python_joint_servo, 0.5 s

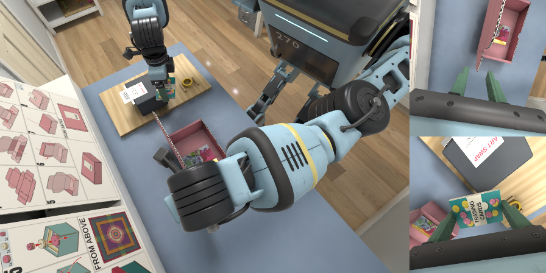R joints 132 47 -99 104 98 -88 96, 512 -235 126, 0 0 -100, -63 -78 0, 88. L joints 127 3 -68 21 87 -104 -80, 679 126 210, -9 -25 -96, -98 19 4, 35. Torso joints 364. Camera 723 239 687, -28 -38 -88, -73 68 -6
right.servo_j([2.302, 0.817, -1.724, 1.816, 1.704, -1.535, 1.669])
right.gripper.move(0.088)
left.servo_j([2.214, 0.044, -1.185, 0.360, 1.518, -1.820, -1.392])
left.gripper.move(0.035)
torso.move(0.364)

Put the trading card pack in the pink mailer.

right.servo_j([2.251, 0.506, -1.699, 1.642, 1.706, -1.510, 1.351])
right.gripper.move(0.078)
left.servo_j([2.214, 0.046, -1.184, 0.365, 1.518, -1.820, -1.390])
